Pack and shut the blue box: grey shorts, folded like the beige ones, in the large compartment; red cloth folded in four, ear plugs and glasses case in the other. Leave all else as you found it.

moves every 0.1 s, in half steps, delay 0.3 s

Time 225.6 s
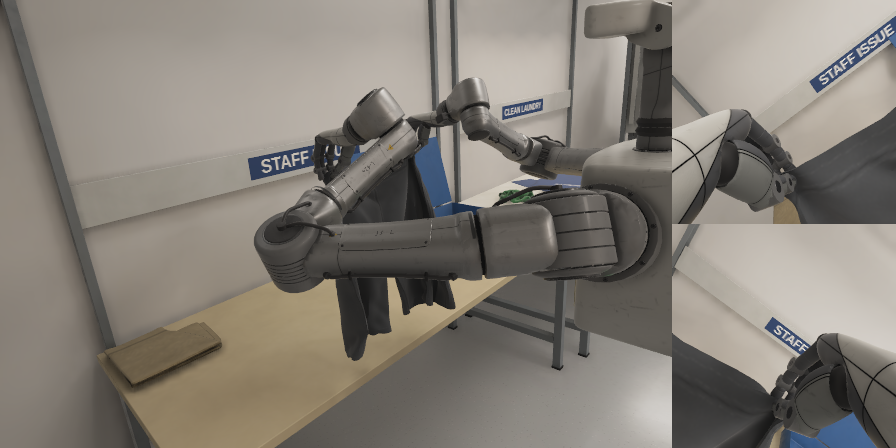C517 R551547551472591532441457568000t518548631i525561635m506560634r489557631e645561553 L496547503472591532559542431000t518451632i525439636m506441635r489445632e481558407

Rt501519491 Lt502480490 B476491500
Rt501519491 Lt502480490 B486495500
Rt501519491 Lt502480490
Rt501519491 Lt502480490
Rt501519491 Lt502480490
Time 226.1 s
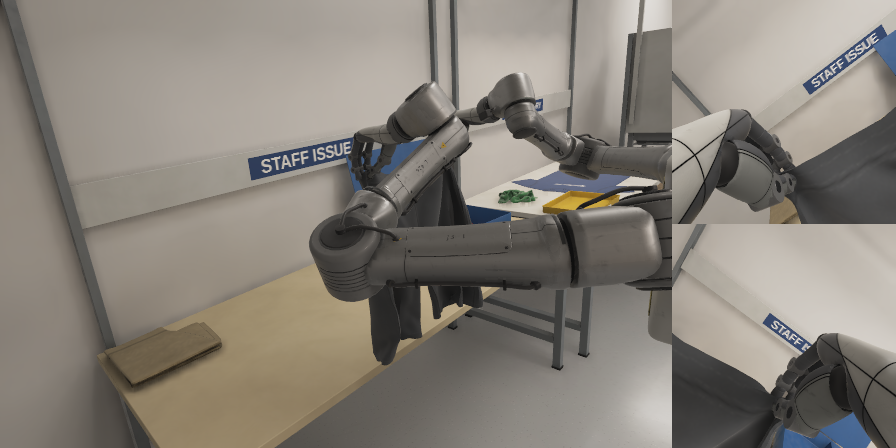C517 R570547540472590532441457568000t518548631i525561635m506560634r489557631e664561542 L516547492472591532559542432000t518451632i525439636m506441635r489445632e501558397

Rt501519491 Lt502480490
Rt501519491 Lt502480490
Rt501519491 Lt502480490
Rt501519491 Lt502480490
Rt501519491 Lt502480490
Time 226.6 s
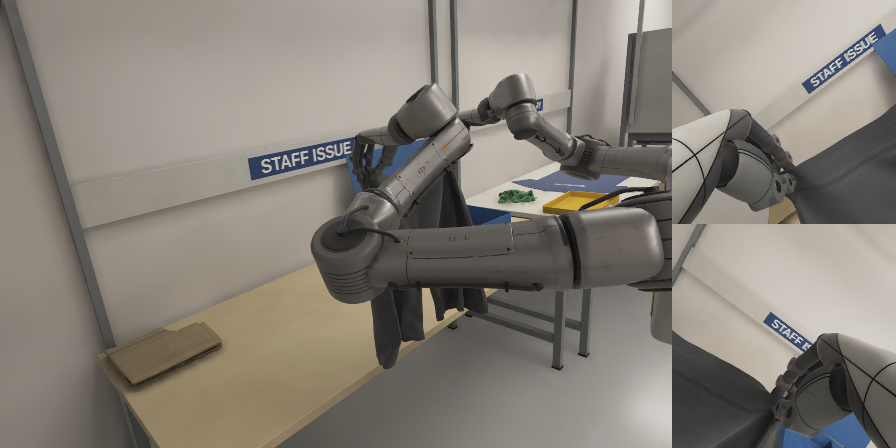C517 R570547540473591532440458568000t518548631i525561635m506560634r489557631e666561541 L515548492472591531560542431000t518451632i525439636m506441635r489445632e502558396

Rt501519491 Lt502480490
Rt501519491 Lt502480490
Rt501519491 Lt502480490
R503498495t501519491 Lt502480490
R504504497t501519491e498510500 L504504497t502480490e502508502
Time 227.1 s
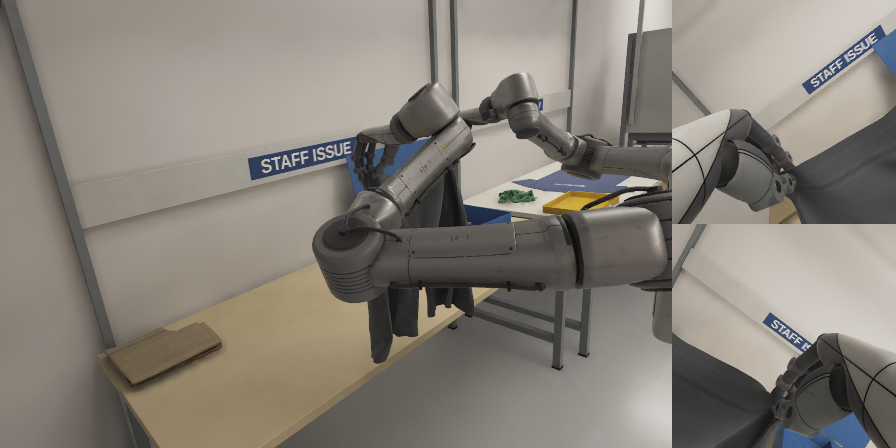C517 R571547540472591532441458568000t518548631i525561635m506560634r489557631e666561541 L516547492472591531560542431000t518451632i525439636m506441635r489445632e502558396

R502516498t501519491e498520500 L502516498t502480490e502520502
R502528498t501519491e498532500 L502528498t502480490e500534502
R502538498t501519491e498542500 L502538498t502480490e500542502
R502546498t501519491e500550500 L502548498t502480490e500550500
R502554498t501519491e502556500 L502554498t502480490e500556500
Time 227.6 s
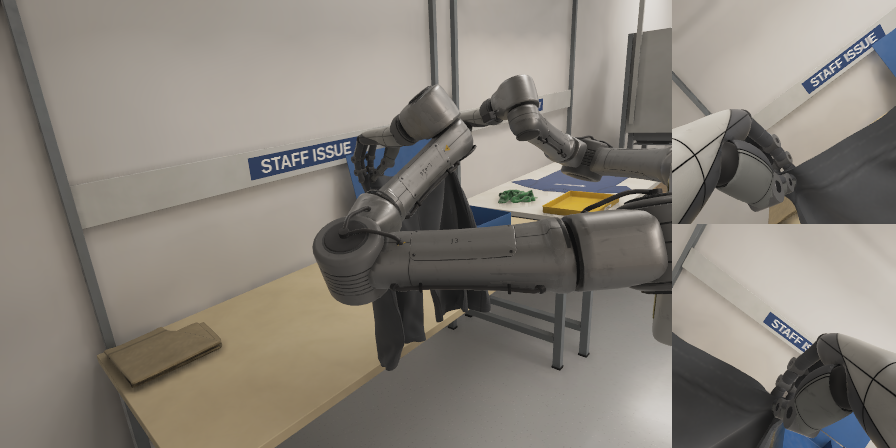C517 R571548540472591532441458568000t518548631i525561635m506560634r489557631e666563541 L516548492472591532560542432000t518451632i525439636m506441635r489445632e502560396

R504552497t501519491e502554500 L502552498t502480490e500556500
R504546497t501519491e500550500 L504544497t502480490e500550502
R502542498t501519491e498548500 L504544497t502480490e500548502
R502542498t501519491e498548498 L502544498t502480490e500548502
R502538498t501519491e498544498 L502540498t502480490e500544502
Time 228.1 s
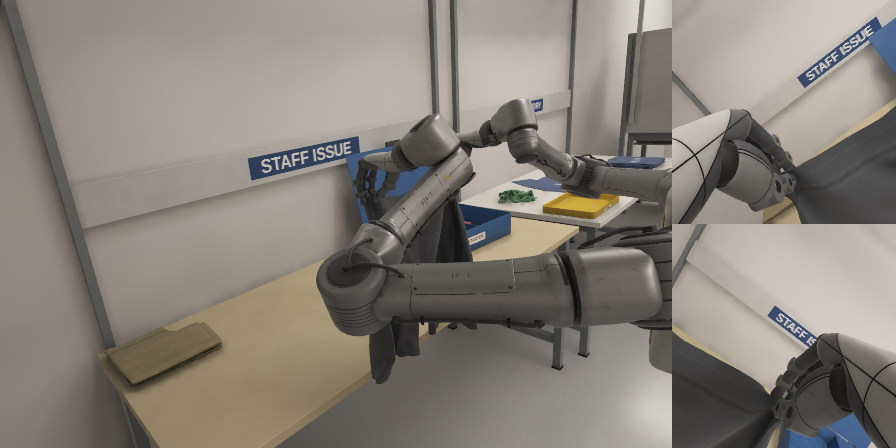C517 R571562540472591532441458568000t518548631i525561635m506560634r489557631e666575541 L516562492472591531560542431000t518451632i525439636m506441635r489445632e502573396

R502534498t501519491e498538500 L502534498t502480490e500538502
R502540498t501519491e500542500 L502538498t502480490e500544500
R504538497t501519491e498542500 L502536498t502480490e500542502
R502538498t501519491e498544500 L502538498t502480490e500544502
R502540498t501519491e498546500 L502542498t502480490e500548502
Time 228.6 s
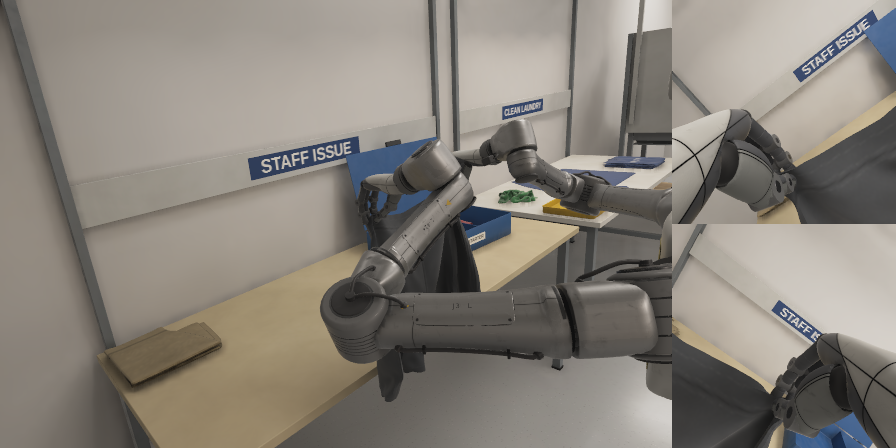C517 R571573540472591532440458568000t518548631i525561635m506560634r489557631e666587541 L516573492472591532560542431000t518451632i525439636m506441635r489445632e502584396

R502546498t501519491e498550500 L502546498t502480490e500550502
R502544498t501519491e498550500 L502544498t502480490e500548502
R502538498t501519491e498544500 L504536497t502480490e500544502
R504526497t501519491e496534501 L503526495t502480490e501536504
R504514497t501519491e494522499 L501514496t502480490
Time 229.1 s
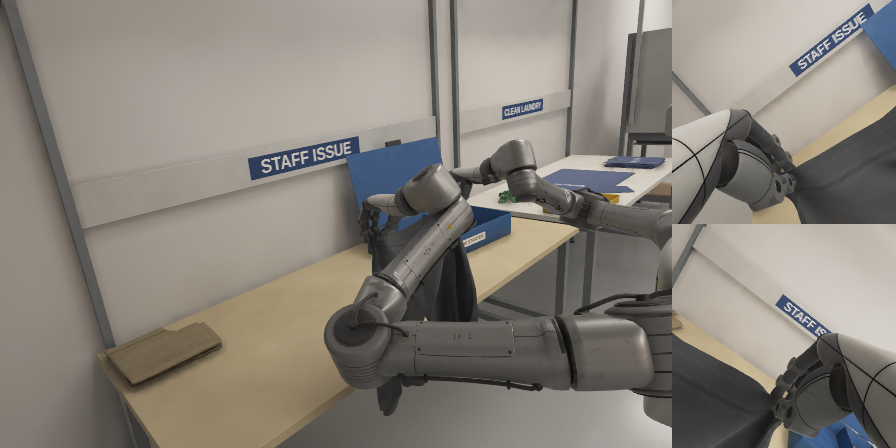C517 R571585540472591532441458568000t518548631i525561635m506560634r489557631e666598541 L516586492472591531560542431000t518451632i525439636m506441635r489445632e502596396

Rt501519491e496510499 Lt502480490
Rt501519491 Lt502480490
Rt501519491 L504500497t502480490
Rt501519491 Lt502480490
R502498498t501519491 Lt502480490
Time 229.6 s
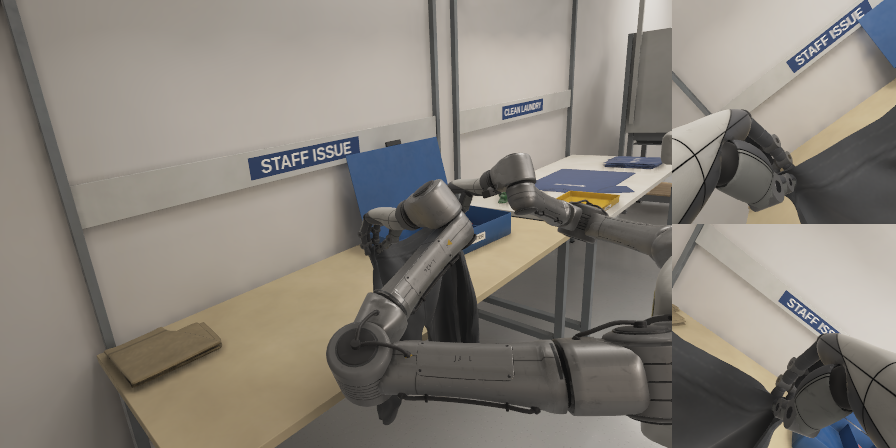C517 R571592540472591532440458568000t518548631i525561635m506560634r489557631e665606541 L516592492472591532560542432000t518451632i525439636m506441635r489445632e502603396

Rt501519491 Lt502480490
R502500498t501519491 L502500498t502480490
R502512498498500498500t501519491 L502512498498500498500t502480490
R502528498495500497500t501519491 L502528500495500497500t502480490
R502546500495500495500t501519491 L500546500495500495500t502480490
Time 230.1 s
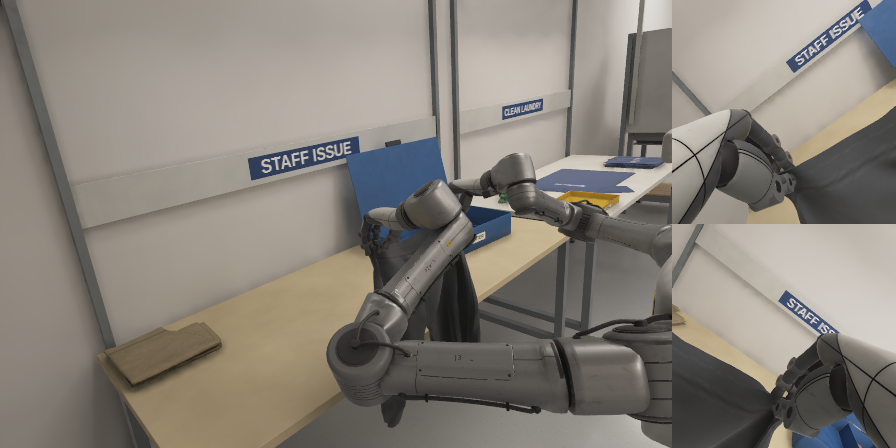C517 R571592540472591532441458568000t518548631i525561635m506560634r489557631e665606541 L516592492472591531560542431000t518451632i525439636m506441635r489445632e502603396

R500558500493500493500t501519491 L500558500493500493500t502480490
R500564498491500493500t501519491 L502564498493500493500t502480490
R500564498491500493500t501519491 L502564498493500493500t502480490
R502564500493500493500t501519491e511530496 L502564500491500493500t502480490
R502564500492500491500t501519491 L500564500490500492500t502480490
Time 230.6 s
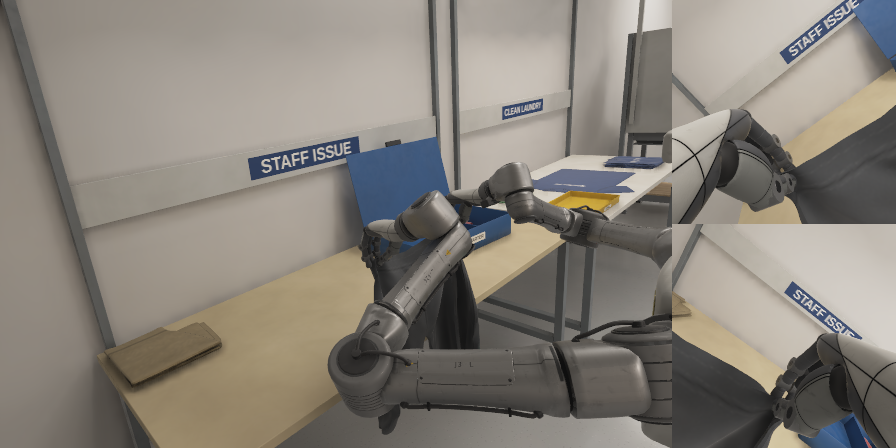C517 R571602540476593528439463570000t518548631i525561635m506560634r489557631e667611541 L516602492476593528561537430000t518451632i525439636m506441635r489445632e502608395

R502564500490500492500t501519491 L500564500490500492500t502480490
R500564500491500493500t501519491 L500564498493500493500t502480490
R500564500491500493500t501519491 L500564498493500493500t502480490e505528491
R500564498491500493500t501519491 L502564500493500493500t502480490e505526493
R502564498491500493500t501519491 L500564500491500493500t502480490
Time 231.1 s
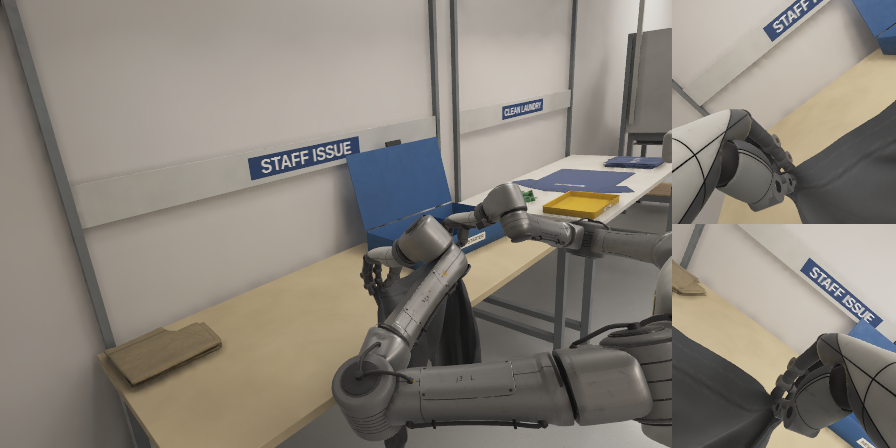C517 R571619540483596521437473573000t518548631i525561635m506560634r489557631e669620540 L516619492483596520563527427000t518451632i525439636m506441635r489445632e503617393

R502560500493500493500t501519491 L500562500491500493500t502480490
R502548502495500495500t501519491 L500548498493500493500t502480490
R500534500495500497500t501519491 L502534498t502480490
R502516498t501519491 L502516498t502480490
Rt501519491 Lt502480490
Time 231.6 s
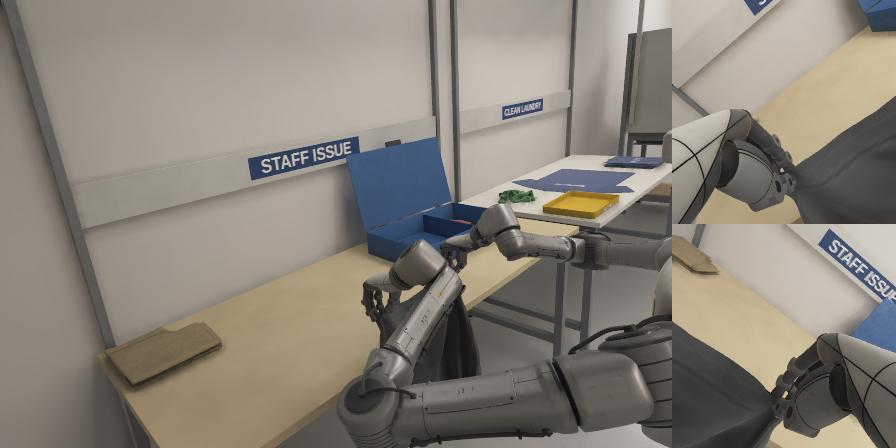C517 R571637540489599513435483574000t518548631i525562635m506560634r489557631e671628538 L516637492489599512565517426000t518451632i525439636m506441635r489445632e504625391

R502496498t501519491 Lt502480490
Rt501519491 Lt502480490
Rt501519491 Lt502480490
Rt501519491 Lt502480490
Rt501519491 Lt502480490
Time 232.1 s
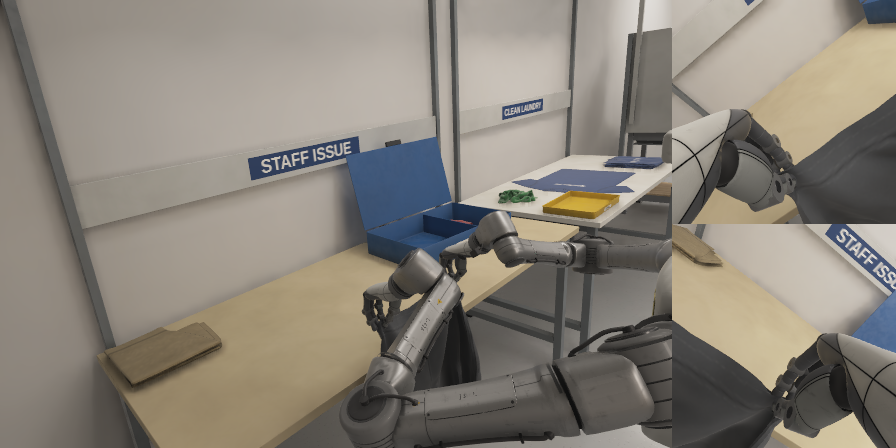C517 R571642540490599511435486575000t518548631i525562635m506560634r489557631e672631537 L516642492491599511565514425000t518451632i525439636m506441635r489445632e505627390

R500496498t501519491 Lt502480490
Rt501519491 Lt502480490
Rt501519491 Lt502480490
Rt501519491 Lt502480490
Rt501519491 Lt502480490
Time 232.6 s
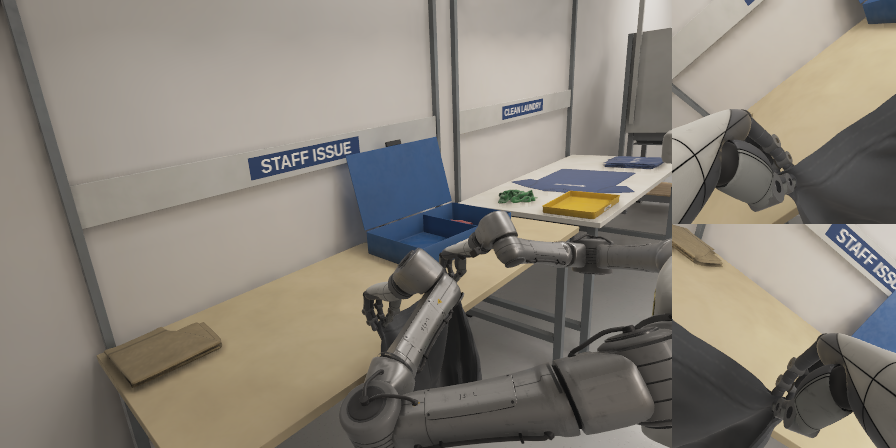C517 R570642540490599511435486575000t518548631i525562635m506560634r489557631e671631537 L516642492490599511565514425000t518451632i525439636m506441635r489445632e505627390

Rt501519491 Lt502480490
Rt501519491 Lt502480490
Rt501519491 Lt502480490
Rt501519491 Lt502480490
Rt501519491 Lt502480490
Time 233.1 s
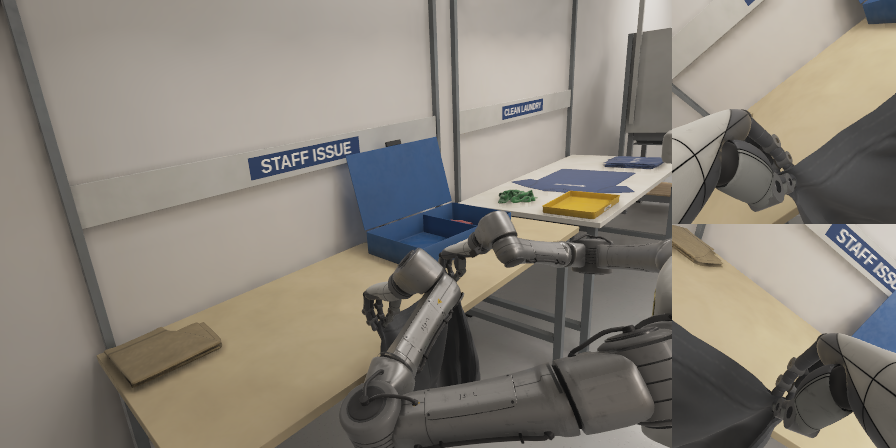C517 R570642540490599511435486575000t518548631i525562635m506560634r489557631e671631537 L516642492490599511565514425000t518451632i525439636m506441635r489445632e505627390

Rt501519491 Lt502480490
Rt501519491 Lt502480490
Rt501519491 Lt502480490
Rt501519491 Lt502480490
Rt501519491 Lt502480490
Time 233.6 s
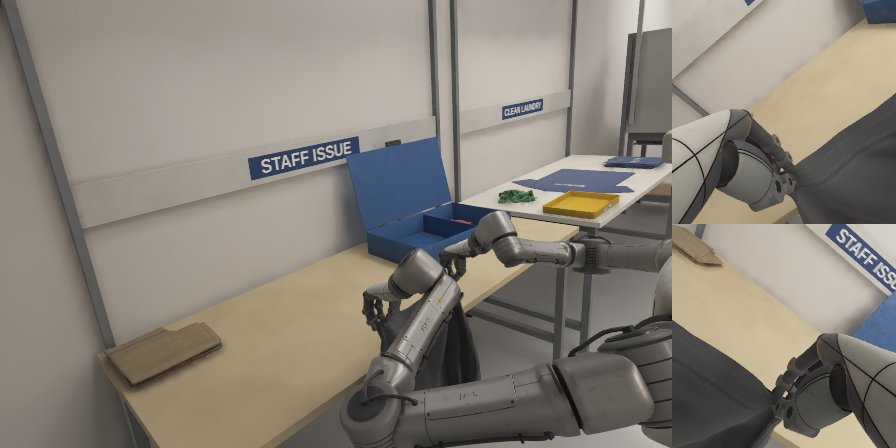C517 R570642540490599511435486575000t518548631i525562635m506560634r489557631e671631537 L516642492490599511565514425000t518451632i525439636m506441635r489445632e505627390

Rt501519491 Lt502480490
Rt501519491 Lt502480490
Rt501519491 Lt502480490
Rt501519491 Lt502480490
Rt501519491 Lt502480490
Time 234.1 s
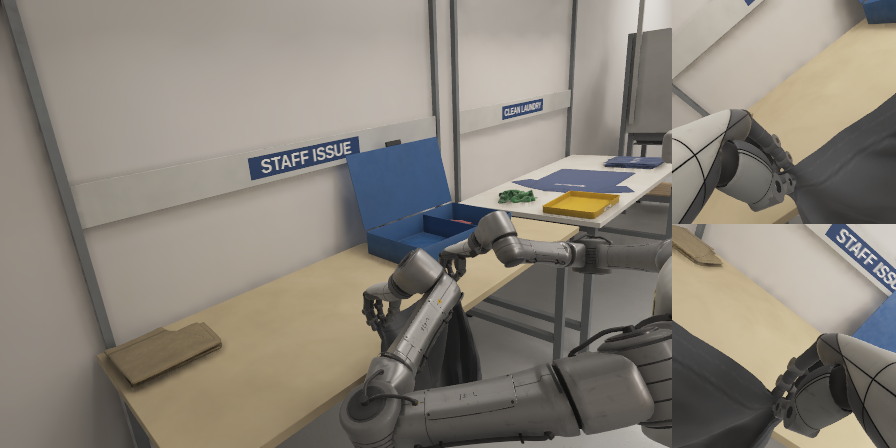C517 R570642540490599511435486575000t518548631i525562635m506560634r489557631e671631537 L516642492490599511565514425000t518451632i525439636m506441635r489445632e505627390

Rt501519491 Lt502480490
Rt501519491 Lt502480490
Rt501519491 Lt502480490
Rt501519491 Lt502480490
Rt501519491 Lt502480490
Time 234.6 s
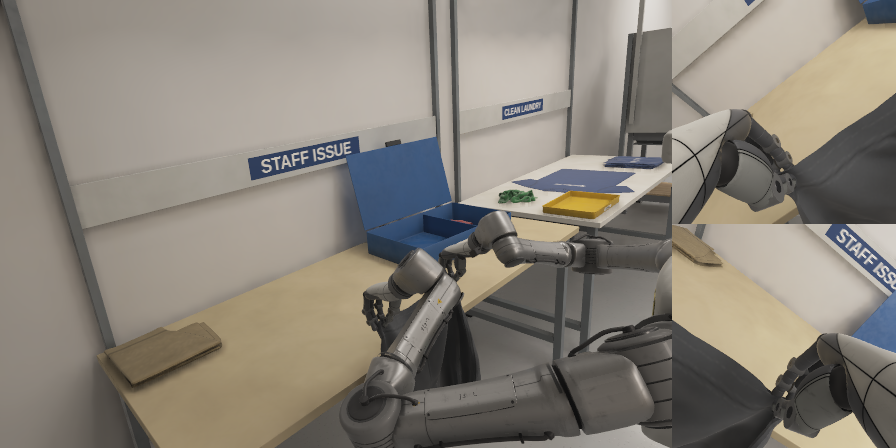C517 R570642540490599511435486575000t518548631i525562635m506560634r489557631e671631537 L516642492490599511565514425000t518451632i525439636m506441635r489445632e505627390

Rt501519491 Lt502480490
Rt501519491 Lt502480490
Rt501519491 Lt502480490
Rt501519491 Lt502480490
Rt501519491 Lt502480490
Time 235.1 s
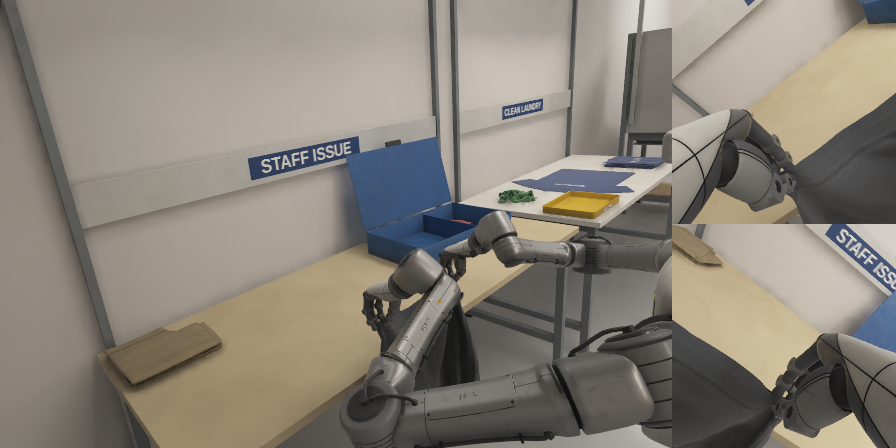C517 R570642540490599511435486575000t518548631i525562635m506560634r489557631e671631537 L516642492490599511565514425000t518451632i525439636m506441635r489445632e505627390

Rt501519491 Lt502480490
Rt501519491 Lt502480490
Rt501519491 Lt502480490
Rt501519491 Lt502480490
Rt501519491 Lt502480490
Rt501519491 Lt502480490
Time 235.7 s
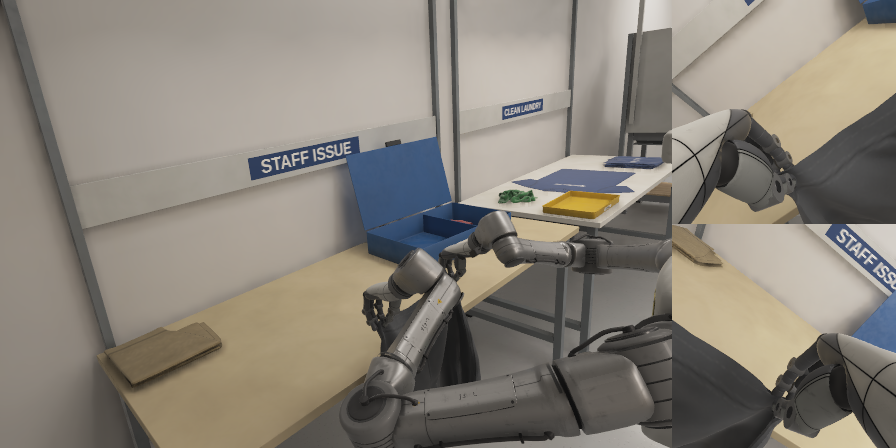C517 R570642540490599511435486575000t518548631i525562635m506560634r489557631e671631537 L516642492490599511565514425000t518451632i525439636m506441635r489445632e505627390

Rt501519491 Lt502480490
Rt501519491 Lt502480490
Rt501519491 Lt502480490
Rt501519491 Lt502480490
Rt501519491 Lt502480490
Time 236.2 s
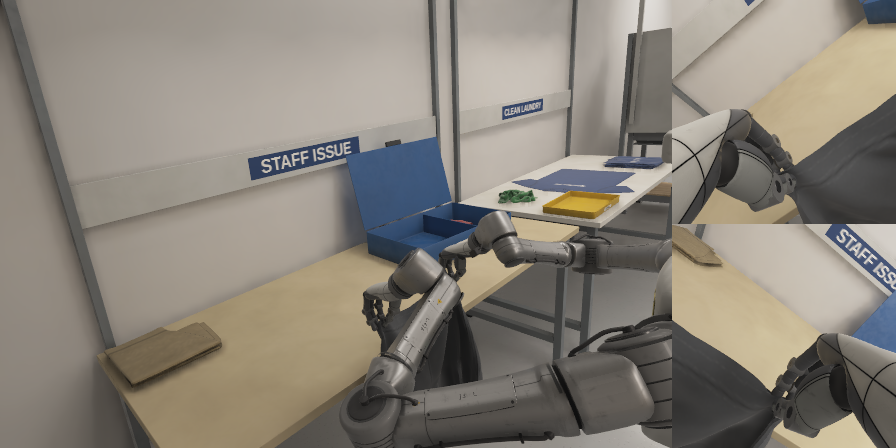C517 R570642540490599511435486575000t518548631i525562635m506560634r489557631e671631537 L516642492490599511565514425000t518451632i525439636m506441635r489445632e505627390

Rt501519491 Lt502480490
Rt501519491 Lt502480490
Rt501519491 Lt502480490
Rt501519491 Lt502480490 B501500500
Rt501519491 Lt502480490 B505500500
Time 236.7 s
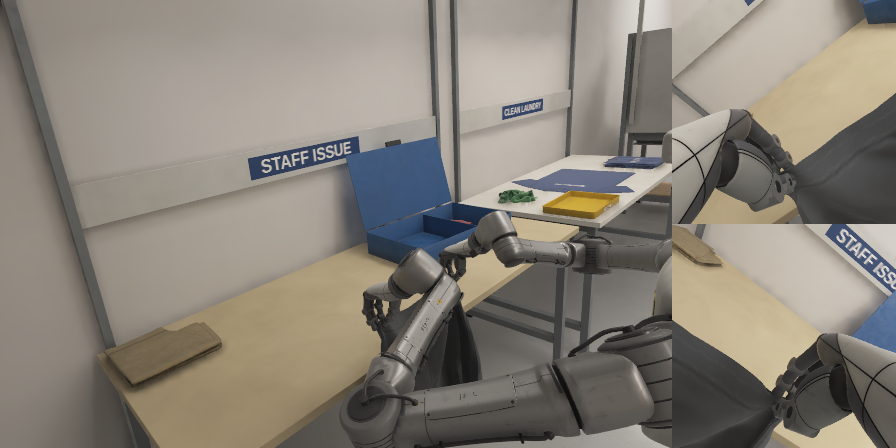C517 R570642540490599511435486575000t518548631i525562635m506560634r489557631e671631537 L516642492490599511565514425000t518451632i525439636m506441635r489445632e505627390

R502498500t501519491 Lt502480490 B512500500
Rt501519491 L500500500t502480490 B519500500
Rt501519491 Lt502480490 B525500500
Rt501519491 Lt502480490 B530500500
R502496498t501519491 Lt502480490 B536500500
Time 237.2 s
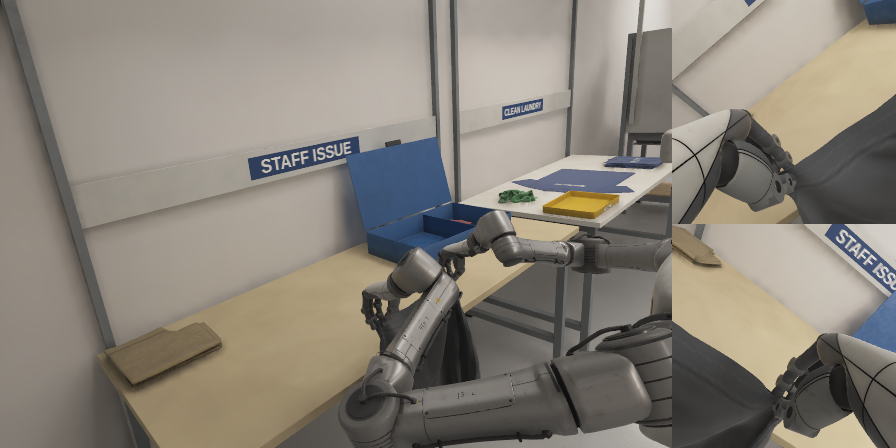C517 R570642541490599511435485575000t518548631i525562635m506560634r489557631e670631539 L515642493490599511565515425000t518451632i525439636m506441635r489445632e503627392

Rt501519491 Lt502480490 B541500500
Rt501519491 Lt502480490 B545500500
Rt501519491 Lt502480490 B548500500
Rt501519491 Lt502480490 B551500500
Rt501519491 Lt502480490 B554500500
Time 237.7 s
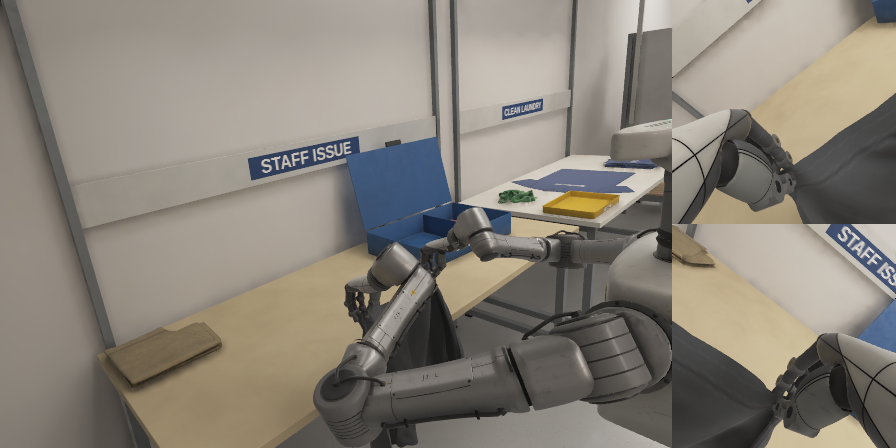C517 R558642554490599511435486575000t518548631i525562635m506560634r489557631e659631551 L503642506490599511565515425000t518451632i525439636m506441635r489445632e492627405

Rt501519491 Lt502480490 B556500500
Rt501519491 Lt502480490 B557500500
Rt501519491 Lt502480490 B556500500
Rt501519491 Lt502480490 B555500500
Rt501519491 Lt502480490 B554501500
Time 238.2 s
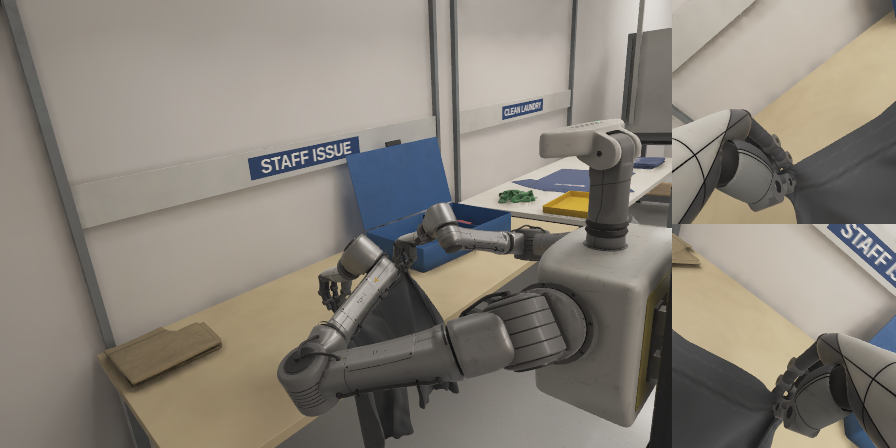C517 R541642573490599511435486575000t518548631i525562635m506560634r489557631e640631572 L487642525490599511565514425000t518451632i525439636m506441635r489445632e474627425

Rt501519491 Lt502480490 B553501500
Rt501519491 Lt502480490 B550500500
Rt501519491 Lt502480490 B546500500
Rt501519491 Lt502480490 B541500500
Rt501519491 L504494497500500500500t502480490 B536500500
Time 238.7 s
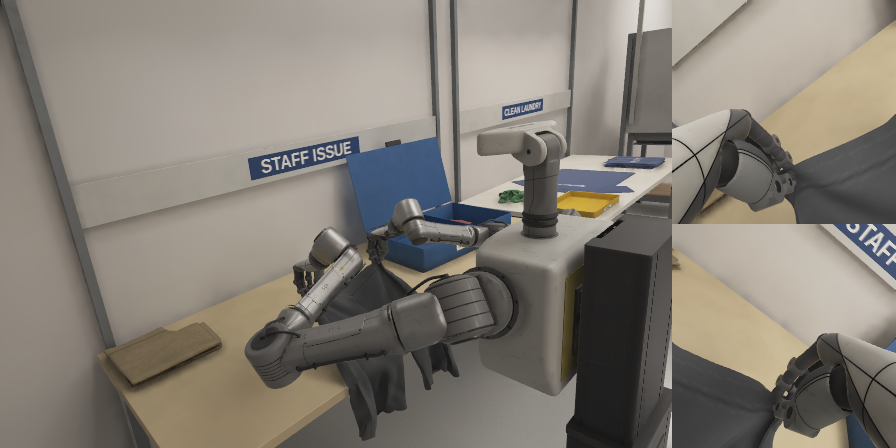C517 R522642595490599510435486575000t518548631i525562635m506560634r489557631e621631593 L468642547490599511565514425000t518451632i525439636m506441635r489445632e455627447

Rt501519491 Lt502480490 B531500500
Rt501519491 Lt502480490 B526500500
Rt501519491 L502498498t502480490 B520500500
Rt501519491 Lt502480490 B513500500
Rt501519491 Lt502480490 B507500500
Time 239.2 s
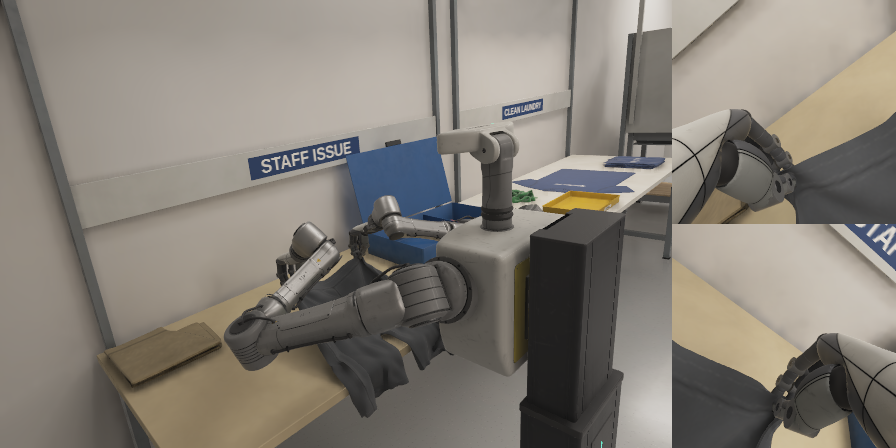C517 R506642612490599510435486575000t518548631i525562635m506560634r489557631e607630609 L452642565491599511565514425000t518451632i525439636m506441635r489445632e441627463

Rt501519491 Lt502480490
Rt501519491 Lt502480490
Rt501519491 Lt502480490
Rt501519491 Lt502480490
Rt501519491 Lt502480490
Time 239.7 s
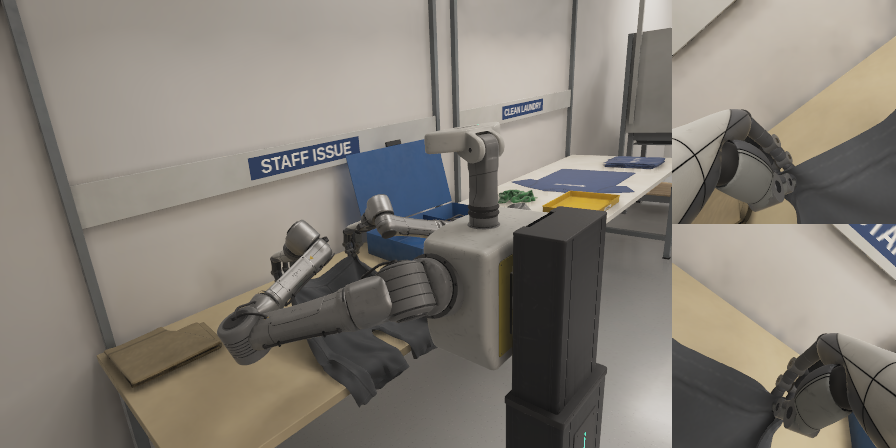C517 R502642617490599511435486575000t518548631i525562635m506560634r489557631e603630614 L447642569491599511565514425000t518451632i525439636m506441635r489445632e436627467

Rt501519491 L502498498t502480490
Rt501519491 Lt502480490
Rt501519491 Lt502480490
Rt501519491 Lt502480490
Rt501519491 Lt502480490
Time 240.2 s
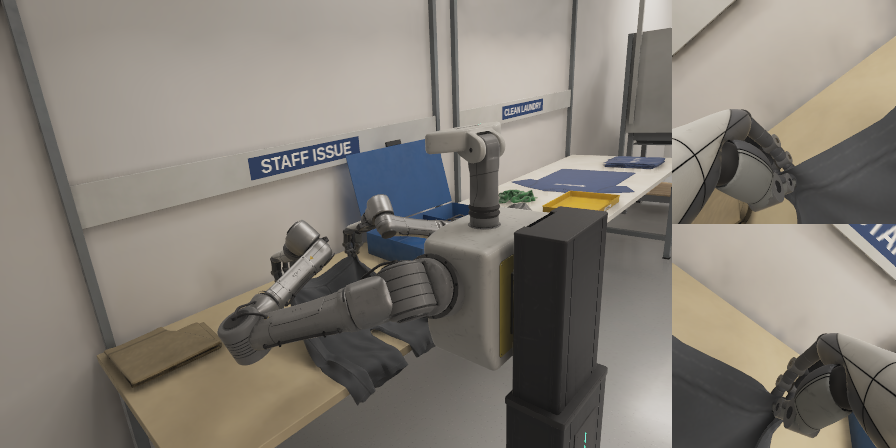C517 R502642617490599510435486575000t518548631i525562635m506560634r489557631e603631614 L447642569491599511565514425000t518451632i525439636m506441635r489445632e436627467

Rt501519491 Lt502480490
Rt501519491 Lt502480490
Rt501519491 Lt502480490
Rt501519491 Lt502480490
Rt501519491 Lt502480490
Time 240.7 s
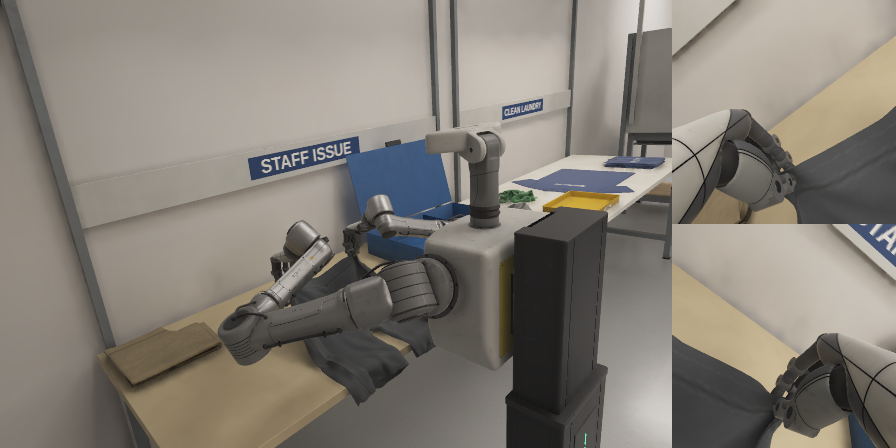C517 R502642617490599511435486575000t518548631i525562635m506560634r489557631e603631614 L447642569491599511565514425000t518451632i525439636m506441635r489445632e436627467

Rt501519491 Lt502480490
Rt501519491 Lt502480490
Rt501519491 Lt502480490
Rt501519491 Lt502480490
Rt501519491 Lt502480490
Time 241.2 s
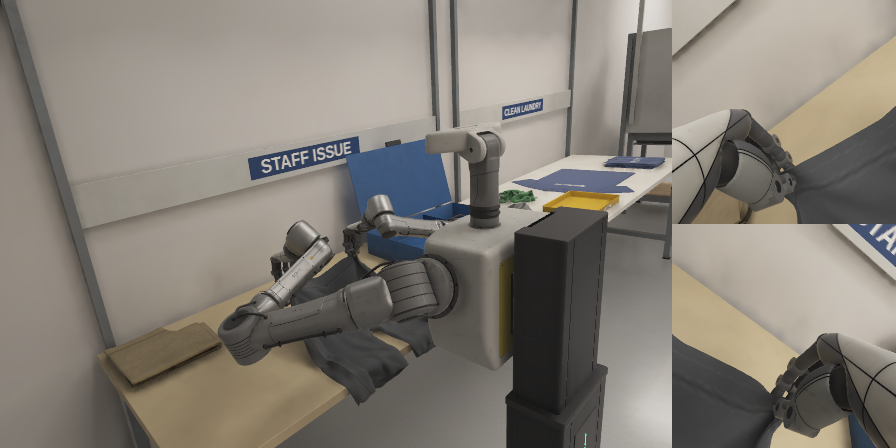C517 R502642617490599511435486575000t518548631i525562635m506560634r489557631e603631614 L447642569491599511565514425000t518451632i525439636m506441635r489445632e436627467

Rt501519491 Lt502480490
Rt501519491 Lt502480490
Rt501519491 Lt502480490
Rt501519491 Lt502480490
Rt501519491 Lt502480490
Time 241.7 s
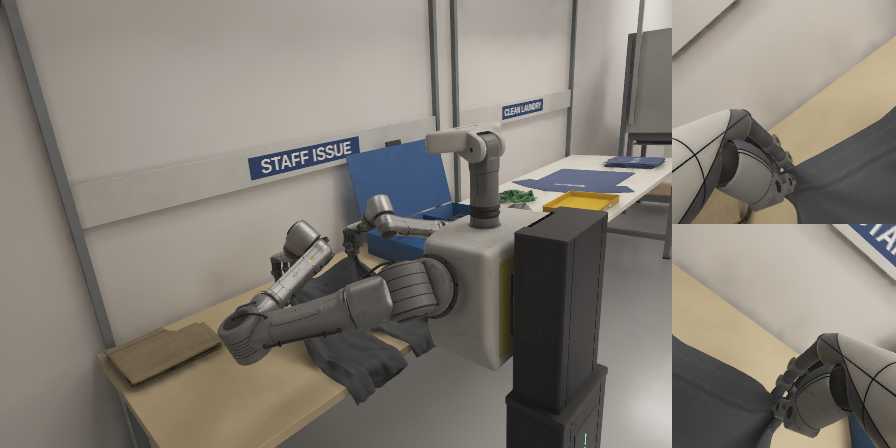C517 R502642617490599511435486575000t518548631i525562635m506560634r489557631e603631614 L447642569491599511565514425000t518451632i525439636m506441635r489445632e436627467

Rt501519491 Lt502480490
Rt501519491 Lt502480490
Rt501519491 Lt502480490
Rt501519491 Lt502480490
R495498507t501519491 L495498507t502480490
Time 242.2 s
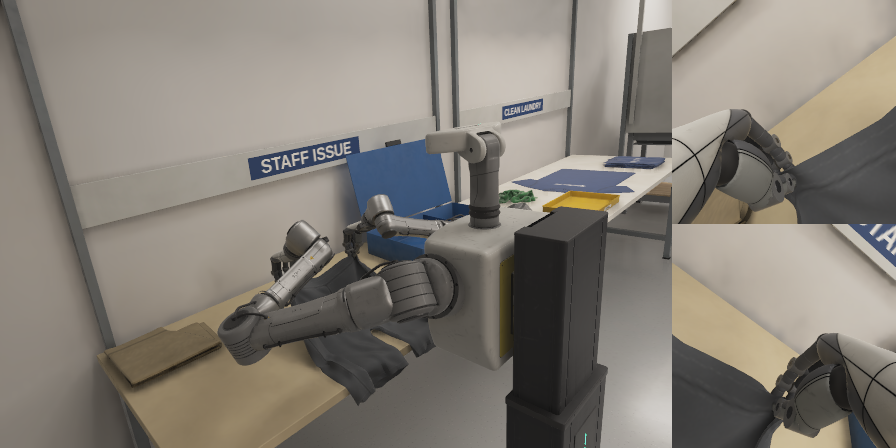C517 R502642617490599511435486575000t518548631i525562635m506560634r489557631e603631614 L447642569491599511565514425000t518451632i525439636m506441635r489445632e436627467

R481498521t501519491 L481498521t502480490
R464502541498500498500t501519491 L464500541498500498500t502480490
R451504557t501519491 L449504557t502480490
R446508566498500498500t501519491 L442508565500500498500t502480490
R446510566t501519491 L442508563500500498500t502480490
